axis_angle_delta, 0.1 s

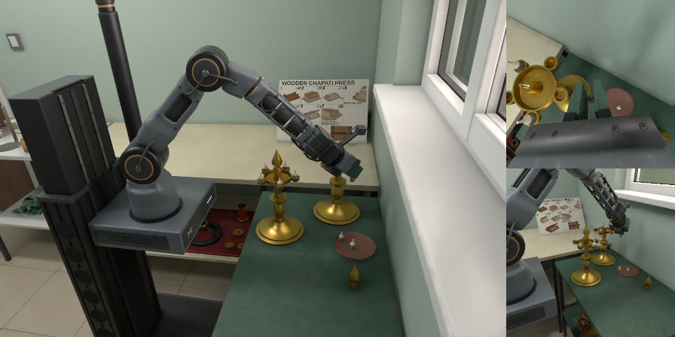R 631 178 230, 57 46 -68, 63 -77 1, 14. Base. Camera 579 -804 757, -22 85 -47, 97 22 -6

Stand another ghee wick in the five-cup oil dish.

position: 0.4 3.9 2.7; rotation: 0.10 0.25 0.96 2.6; gripper: 1.0
